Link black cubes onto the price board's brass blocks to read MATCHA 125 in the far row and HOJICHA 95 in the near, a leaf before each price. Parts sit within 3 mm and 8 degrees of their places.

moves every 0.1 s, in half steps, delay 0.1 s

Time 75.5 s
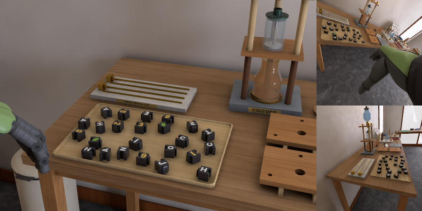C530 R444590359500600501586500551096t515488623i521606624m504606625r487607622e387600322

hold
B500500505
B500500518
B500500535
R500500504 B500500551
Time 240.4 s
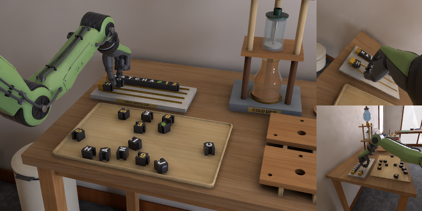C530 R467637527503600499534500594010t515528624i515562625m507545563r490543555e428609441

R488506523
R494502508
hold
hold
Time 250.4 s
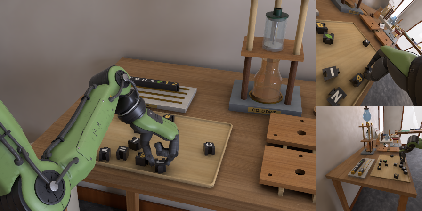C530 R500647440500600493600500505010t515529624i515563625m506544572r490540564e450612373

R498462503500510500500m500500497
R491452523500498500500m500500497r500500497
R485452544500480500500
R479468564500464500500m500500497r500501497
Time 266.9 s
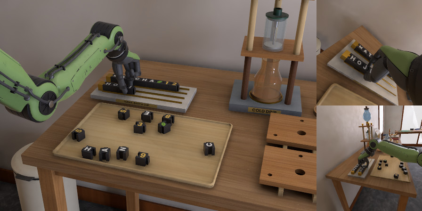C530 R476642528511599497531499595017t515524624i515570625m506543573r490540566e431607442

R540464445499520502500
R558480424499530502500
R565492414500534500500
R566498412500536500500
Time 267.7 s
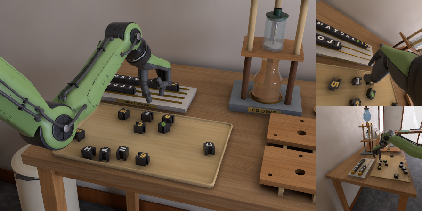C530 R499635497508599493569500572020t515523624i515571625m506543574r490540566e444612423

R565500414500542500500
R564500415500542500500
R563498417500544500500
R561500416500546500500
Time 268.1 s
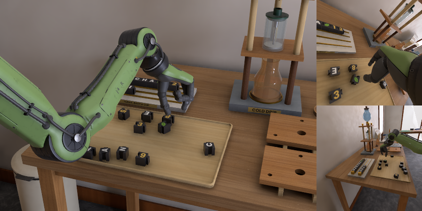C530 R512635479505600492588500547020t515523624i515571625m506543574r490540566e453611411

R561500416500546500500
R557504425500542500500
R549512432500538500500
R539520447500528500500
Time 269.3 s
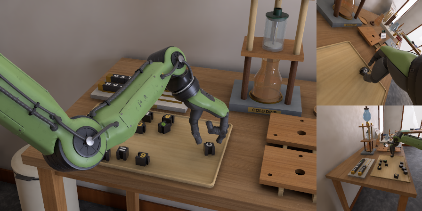C530 R530643455501600491600500506020t515523624i515571625m506543574r490540566e462606397

R500522500500496500500t501504500i500497500
R499512502t501505500i500496500
Ri500496500
R500500500t500504500i500496500
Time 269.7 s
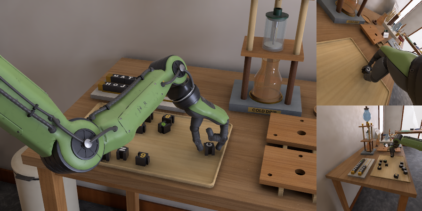C530 R530647455501600490600500509015t515526624i515569625m506543574r490540566e461607397

Rt500504500i500496500
Ri500496500
Rt500501500i500498500
Rt500503499i500496499r500500499
R500496500m500500498r500500498
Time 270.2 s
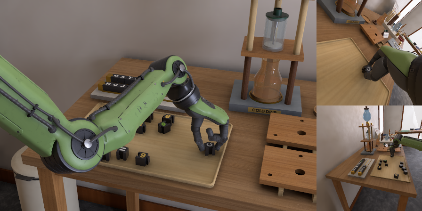C530 R530647455501600490600500508011t515529625i515566626m506543574r490540566e461607397

R500478500500504500500t500505499i500495499m500500497r500500497
R496460505m500500497r500500497
R482460529500490500500m500500497
R465476551500474500500r500501498
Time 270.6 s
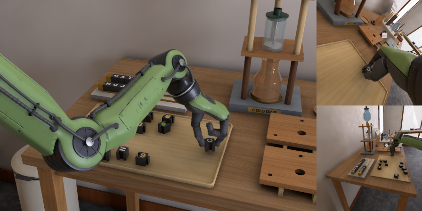C530 R530642455501600491600500507010t515529624i515565625m506543571r490540563e462606398

R463502555500470500500m500500498
R471524543500472500500
R484538525500482500500
R494536508503494500500
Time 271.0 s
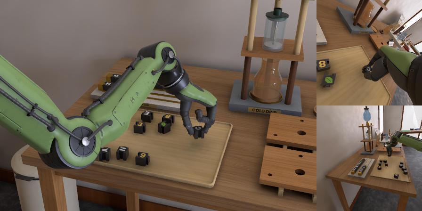C530 R523642465503600490597500526010t515529624i515565626m507543569r490541561e459609402

R498524499513516502500
R501510496525538506500
R502502494536552504500
R500504490546556501500
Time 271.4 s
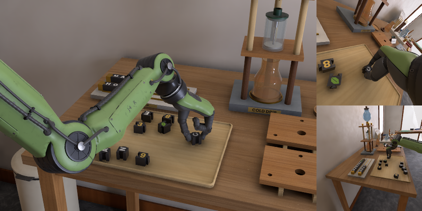C530 R523647466500600500599500516010t515529624i515565625m507543569r490541561e457610401

R497504490547546497500
R497504490542534496500t501503499i501497499
R499504494524518498500t500501500i500499500
R498502499508506499500t500499500i500501500
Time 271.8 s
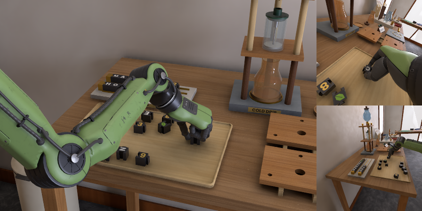C530 R523647465506595532598499482010t515529624i515565625m507543569r490541561e455612392

Rt500498500i500502500
Rt500497500i500503500
Rt500497500i500503500
R500500500m500500502r500500501
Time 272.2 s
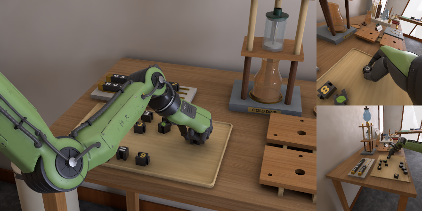C530 R522647465508593535598500479013t515527624i515567625m507543569r490541561e455612390

Rr500499503
R500500503497498500500t500496500i500503500m500499503r500499504
R501498506482488501500t500493500i500506500m500500502
R501498508465474504500m500500502r500500502
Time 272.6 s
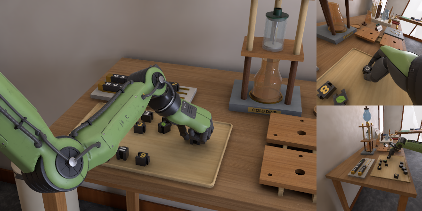C530 R523647465507594534598500480017t515525624i515570626m507543571r490540564e455612391

R502496511452454502500m500501503
R502496511445436497500
R500498510447426491500
R497500508452422488500
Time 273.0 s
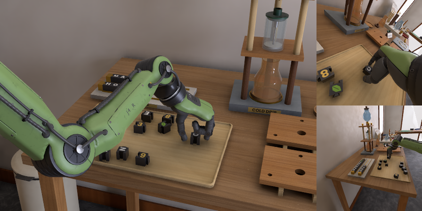C530 R523647466501600503599499512026t515519624i515575626m507543574r490540566e457611400

R493500507457420481500
R493500507462420475500
R492502504466424468500
R490502503472432467500
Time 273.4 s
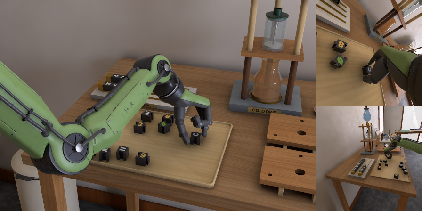C530 R523647467521595476576500565026t515519624i515575626m507544574r490540566e455612401

R490502500478444469500
R493504500486458475500
R496502499493476485500
hold
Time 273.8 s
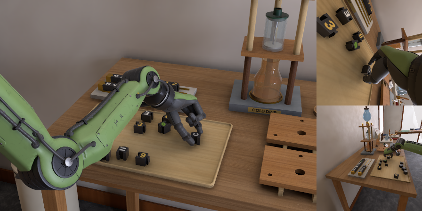C530 R522647467552582476542500591026t515519624i515575626m507544574r490540566e451614394

R499500502
hold
hold
hold
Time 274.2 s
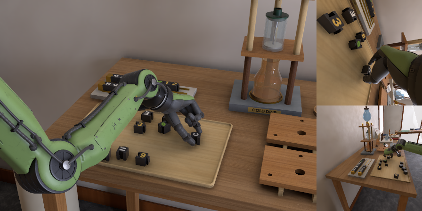C530 R522647467554581477539500592026t515519624i515575626m507544574r490540566e451615393

Rt500506500i500494500
R500500500
Rt500506500i500494500
Rt500505500i500494500
Rt500504500i500494500
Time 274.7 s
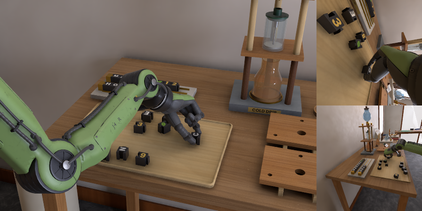C530 R522647467554581477539500592017t515525624i515569626m507544574r490540566e451615393

Rt500501500i500496500
Rt500504499i500495499m500500499
Rm500500497r500501498
R502500501503508507500t501507499i501493499r500500497
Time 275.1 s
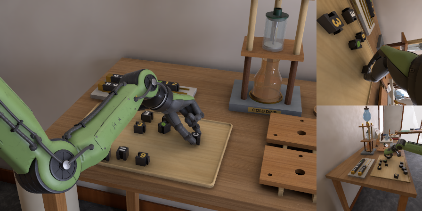C530 R522647467554581477539500592015t515525625i515567626m507544574r490540566e451615393

R504498501508526516500m500500497
R506498502514542525500m500500497r500500497
R507500500519552529500t500506499i501494498
R508500499523560529500
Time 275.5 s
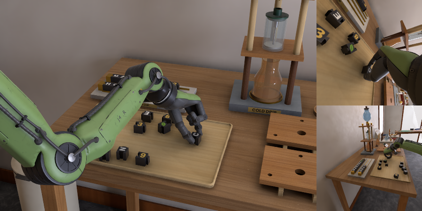C530 R522647467537589474558500581014t515526625i515566626m507544570r490540562e453614397

R507500497527562527500
R508498496529562521500
R506500495531564518500
R505500494534564515500
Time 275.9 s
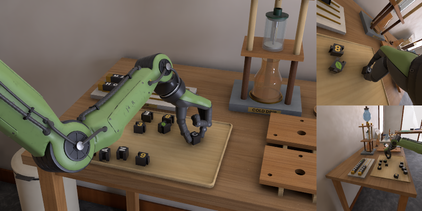C530 R523647467509598483589500547013t514526625i515565625m507544569r490541561e456611402

R503502492537562510500
R501502491540560507500
R500502490543556502500
R499504492543546499500
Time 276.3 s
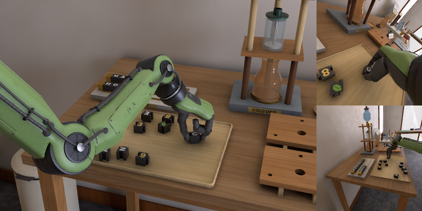C530 R523647467500599510600500502013t514526625i516565625m507544569r490541561e457611400

R499504492540534497500
R499504494531522495500t501503500i500498500
Rt499500500i499500500
Rt500498500i500502500
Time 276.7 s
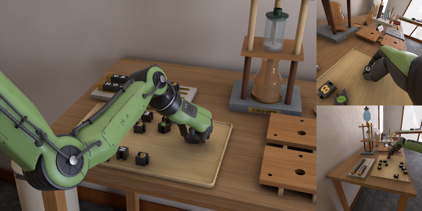C530 R523648466507594535598500480014t515526625i515566626m507544569r490541561e455612392

R499500502500500500500t499497500i500503500
Rt500496500i501504500
Rm500500501r500500501
Ri500502500m500500502r500500503
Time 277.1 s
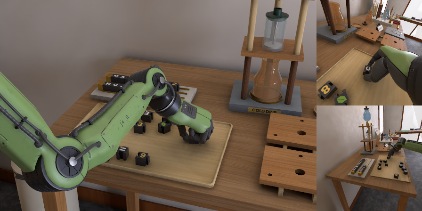C530 R523648466507593535598500480019t514523625i516569626m507544569r490541561e455612391

Rt501500500m500500504r500500504
Ri499501500
Rm499500503r500500502
R500498503490494500500t500496500i499505500
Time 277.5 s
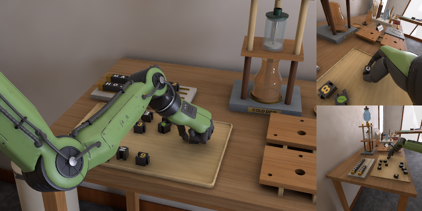C530 R523648466507593535598500480020t515522625i515571626m507544573r490541565e455612391

R501498506473482503500i500504500
R501496508458464504500
R500496510448444500500
R499496512446430496500
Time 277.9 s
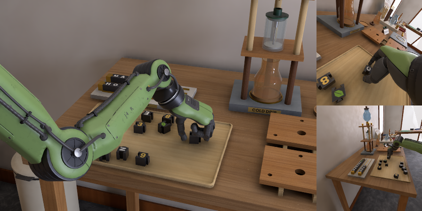C530 R523648466501599514600499500026t515518625i515575626m506544574r490541566e456611397

R496498509451424489500
R494500505456420483500
R492500504458420477500
R489500505464422471500t501505499i500497499
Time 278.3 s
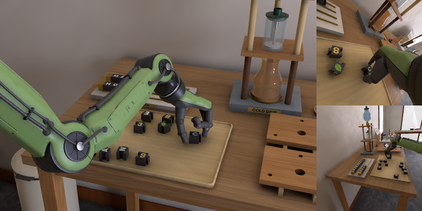C530 R522647467513597480584500554026t515518625i515575626m506544574r490541566e456611402

R488502503469426468500t501507499i500495499m500500498r500500498
R490504500475438467500t501504500i500498500m501500500r500500501
R491502499481450471500t500504500i500497500m500500498r500500499
R493502500490468480500t500498500i500501500m500500502r500500501
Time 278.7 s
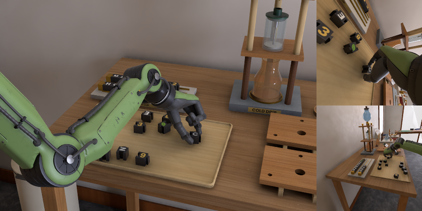C530 R522647467547585475547500588019t515523624i515572625m506544573r490540565e452614396

hold
R500500500500498497500m500500502
hold
R500500500500500500500
R499500502t500499500
hold
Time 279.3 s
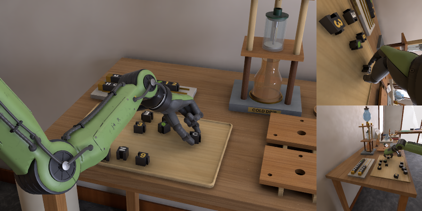C530 R521647467555581478538500592022t515522624i515573625m506544574r490541566e451615392

R499500502t500504500i500497500
hold
hold
Rt500503500i500497500
Rt499503500i499497500
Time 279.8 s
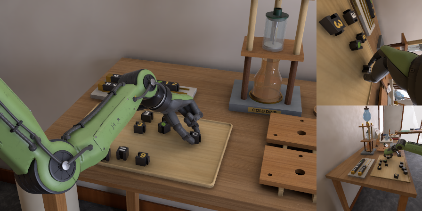C530 R521647467554581478538500592017t515525624i516570625m506544574r490541566e451615393

Ri499497500
Rt500503500i500497500
Rt500503500i500496500
Rt500503500i500496500
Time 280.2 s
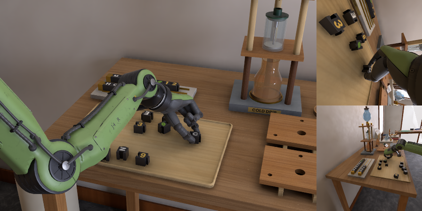C530 R521647467554581478538500592012t515528624i515567625m506543574r490541566e451615393

Rt500501500i500499500
Rt501503499i501497499m500500498r500500498
Rm500500497r500500497
R502500501501508506500t500505499i500495499m500500497
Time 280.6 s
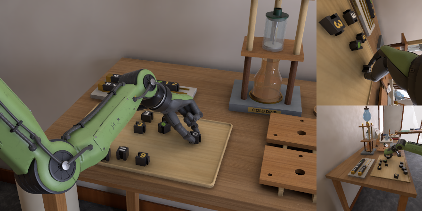C530 R521647467554581478538500592011t515529624i516566625m506544574r490541565e451615393

R503500502507524515500m500500497r500500497
R506498502515538523500m500500497r500501498
R507498500519550529500m500500497
R508498499522556528500
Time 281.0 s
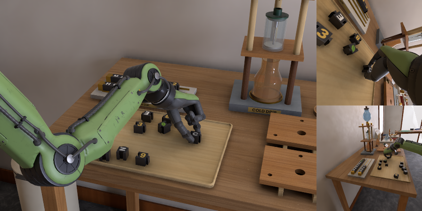C530 R522647467539589475556499583011t515529624i515566625m506544570r490541561e452614396

R507500497526560526500
R505500496528560523500
R506500495529558518500
R506500495527552514500
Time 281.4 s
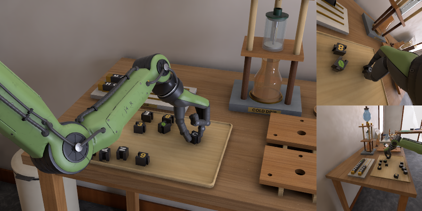C530 R522647467511598482586499550010t514529624i515566625m506544568r490541561e455611402

R504500495522544511500
R502502497515530506500t501502500i501498500
R501502498509514501500t500499500i500500501
Rt500498500i500502500
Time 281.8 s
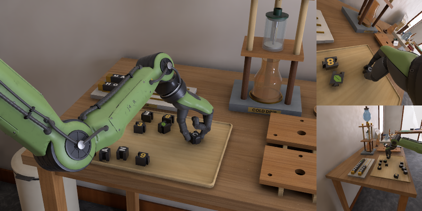C530 R522647467501600495597500525011t514529624i515566625m506544568r490541561e457610402

Rt500497500i500503500
Ri500502499
Rt500498500m500500502r500500501
Rr500499503
Rt501499500m500500502r500499504
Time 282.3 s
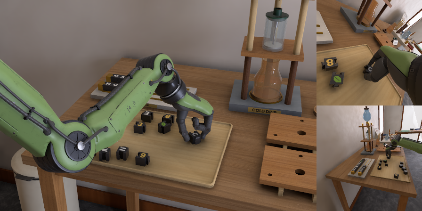C530 R522648467501600496597500524015t514526624i515569625m506544569r490542561e456611402

R499498502496492499500t501498500i500501500m500500502
R496496505490482497500m500500502r500500502
R496496509486474495500m500500502
R495498511486472495500m500500502
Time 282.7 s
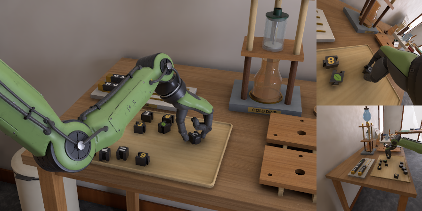C530 R522647467503600492595500530017t515525624i515570625m506543571r490541565e456611402

R494498508491480496500m500500502
R498498503494490498500m500500502
hold
R500500500500500500500
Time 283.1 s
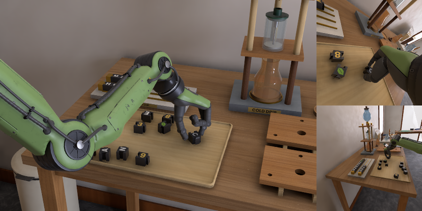C530 R521647468507599485590500544017t515524624i515570625m506543573r490541565e456611403

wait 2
R500500503
Rt500504500i500496500
hold
Rt500504500i500496500
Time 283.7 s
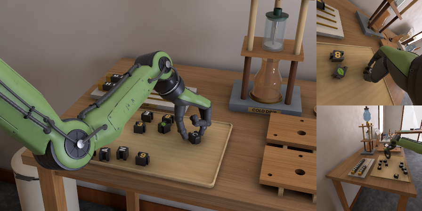C530 R521647469507599486590500544017t515525624i515569625m506543574r490541565e456611404

Rt500504500i500496500
Ri500496500
Rt500501500i500498500
Rt500504499i500495499
Rt501511497i502490497m500500497r500500497
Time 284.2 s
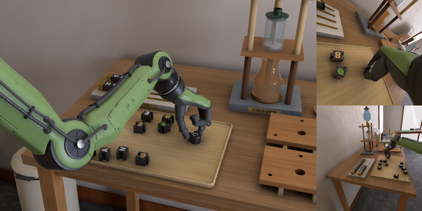C530 R521647469507599486590500544011t515529624i515565626m506543574r490541565e456611404

Rt501515495i502485495
Rm500500497r500500497
R500488500500502500500t501515496i502485496m500500497r500500497
R500466500500504500500m500500497
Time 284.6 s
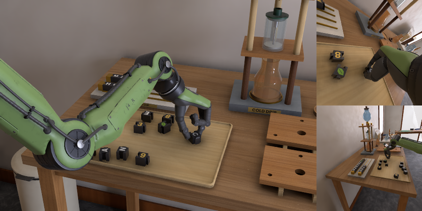C530 R521647469507599485590500544009t515530624i515564625m507543571r490541562e456611404

R489450515500498500500m500500497r500500497
R469450542500484500500m500500497r500501497
R452462566500472500500
R444480580500462500500i502485495m500500497r500501497
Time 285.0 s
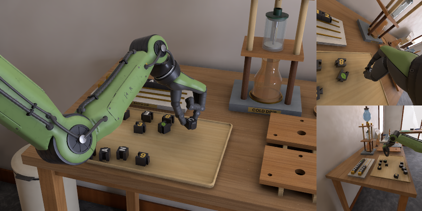C530 R517637475508599486587500550009t515530624i516564626m507543567r490541559e456610407

R440496585498458499500
R438500589500458500500m500500497r500501498
R435502589500460500500
R434500591500462500500
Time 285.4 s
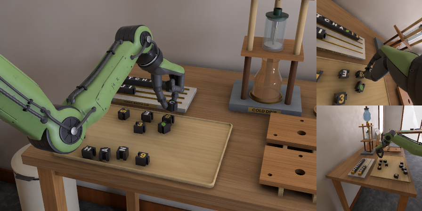C530 R505636493512599488568500573009t515530624i516564625m507543564r490542556e449611418

R435500589500462500500t502515495m500501499
R436500592501464498500
R437502587500466500500
R442502579500470500500
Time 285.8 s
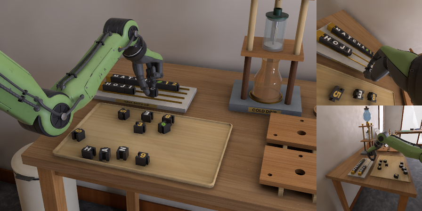C530 R492636512515598492545500589009t515530624i516564625m507544563r490543556e441610432

R452504566500476500500
R464508550500482500500
R476506532501488498500
R488504513
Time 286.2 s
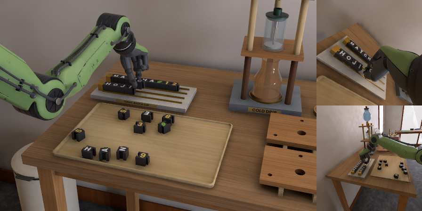C530 R483637525517598494530501595009t515530624i516564625m507544563r490543556e436606442

R495500504502500501500
hold
hold
R500502500
R500506500502502501500
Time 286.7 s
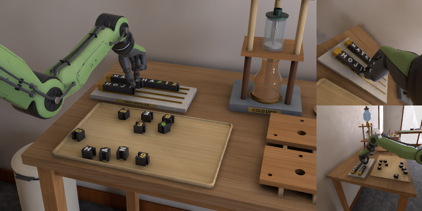C530 R482637526517598495529500596009t515530624i516564625m507544563r490543556e435605443

R500510500
R500510500
R500512500
R500512500
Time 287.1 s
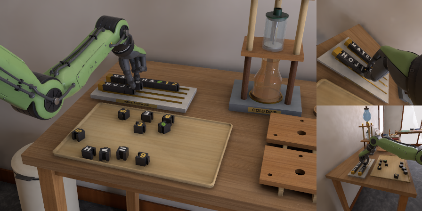C530 R482639526516599495530500595009t515530624i516564625m507544563r490543556e435606442

R500512500
R500510500
R498510499
R498510499
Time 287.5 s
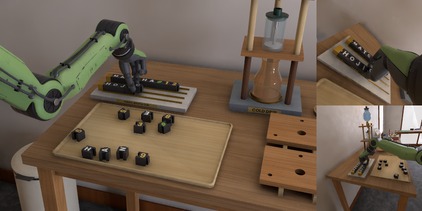C530 R482642526516599495530500595009t515530624i516564625m507544563r490543556e434606442

R500510500
R500508500
R500506500t502509498i501491498
R500504500499500502500t500502500i500498500
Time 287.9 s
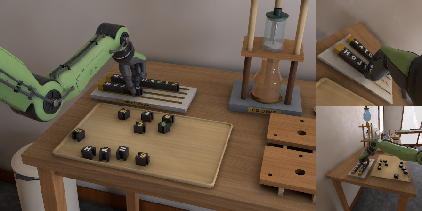C530 R482644526516599495530500595009t515530624i516564625m507544563r490543556e434606442

Rt500499500i500501500
Rt500498500i500502500
Rt500497500i500504500
Rt500496500i500504500
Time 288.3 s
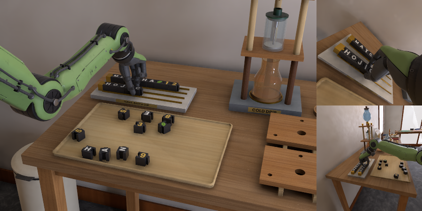C530 R482644526516599495530500595012t515528624i516565626m507544563r490543556e434606442

Rt500497500m500500501r500500501
Rm500499506r500499505
Rt500499500r500497506
Rm500500506r500498507
